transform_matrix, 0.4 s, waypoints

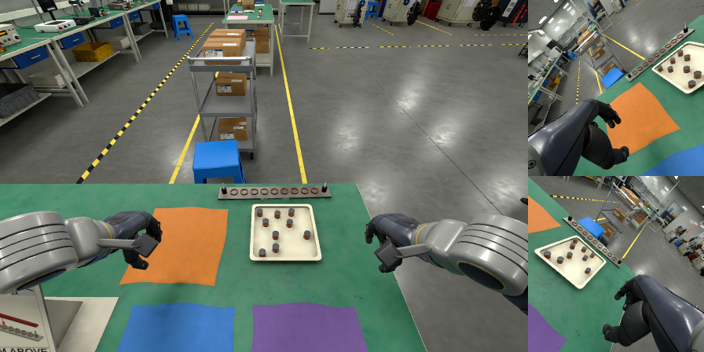R 359 -239 160, 0 0 -100, 99 10 0, 31, tips 15 16 124, 15 80 126, 6 43 74, -10 40 67, -21 39 59. L 357 241 173, 0 0 -100, -100 0 0, 42, tips 15 -18 125, 23 -75 125, 6 -75 125, -10 -40 66, -21 -39 60. Base. Head 0 43. Camera 115 0 611, 73 0 -68, 0 -100 0
right matrix: -0.104 0.995 0.002 0.359 0.995 0.104 0.002 -0.239 0.002 0.002 -1.000 0.160; gripper: 0.031; thumb: 0.015 0.016 0.124; index: 0.015 0.080 0.126; middle: 0.006 0.043 0.074; ring: -0.010 0.040 0.067; little: -0.021 0.039 0.059
left matrix: 0.005 -1.000 0.002 0.357 -1.000 -0.005 0.000 0.241 0.000 -0.002 -1.000 0.173; gripper: 0.042; thumb: 0.015 -0.018 0.125; index: 0.023 -0.075 0.125; middle: 0.006 -0.075 0.125; ring: -0.010 -0.040 0.066; little: -0.021 -0.039 0.060
base: 0.000 0.000 0.000
head: 0.000 0.749

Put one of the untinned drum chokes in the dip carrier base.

right matrix: -0.184 0.983 0.006 0.389 0.983 0.184 0.001 -0.189 0.000 0.007 -1.000 0.140; gripper: 0.022; thumb: 0.015 0.021 0.124; index: 0.015 0.072 0.126; middle: 0.007 0.044 0.075; ring: -0.010 0.040 0.066
left matrix: 0.005 -1.000 0.002 0.358 -1.000 -0.005 0.000 0.241 0.000 -0.002 -1.000 0.173; index: 0.024 -0.075 0.125
head: 0.002 0.750
